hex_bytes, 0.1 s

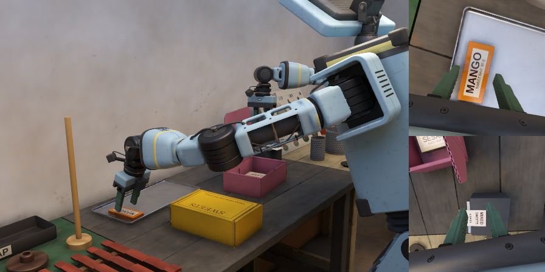R 228 391 1770, -5 99 -13, -84 3 54, 33. L -256 529 1284, -28 94 19, 57 0 82, 58. Base. Camera 572, 0 24 97, 100 2 0

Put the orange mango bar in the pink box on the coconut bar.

800800800800800800B387E87FE843800800800782800800800
